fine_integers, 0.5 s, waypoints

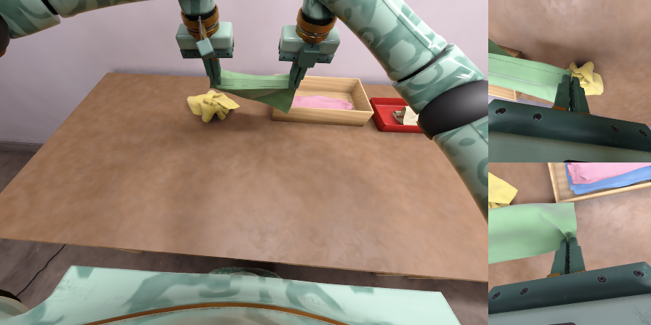R 596 -100 209, 17 3 -99, 1 -100 -3, 3. L 598 105 210, 16 -4 -99, 0 100 -4, 4. Base. Camera 169 4 480, 54 3 -84, 6 -100 0
59644,-10011,20943,-31019,-157,-2597,343,59821,10489,21012,-41,29797,-622,429,0,0,0

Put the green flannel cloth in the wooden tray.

59753,-10177,20862,-31123,-66,-2648,362,59832,10801,20916,-77,29803,-499,444,1587,-12672,-154
